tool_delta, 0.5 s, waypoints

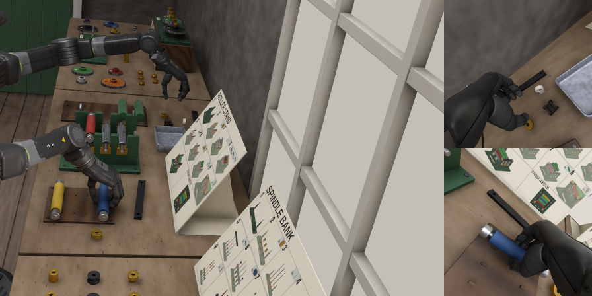R -193 895 1370, 0 100 0, 98 0 22, 24, tips 15 27 124, 21 66 125, 4 66 126, -13 65 122, -28 66 109. L -55 808 1983, 0 100 0, -99 0 -13, 35, tips 15 -22 125, 21 -72 126, 4 -72 125, -13 -73 122, -28 -74 109. Base. Camera 918, 7 45 89, 99 -15 0

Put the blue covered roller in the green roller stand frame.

R500500488500500500481t505541480i499476490m500488495r501493497l500498500 L500500500500500500499t500501500i500500500m500500500r500500500l500500500 B500500500
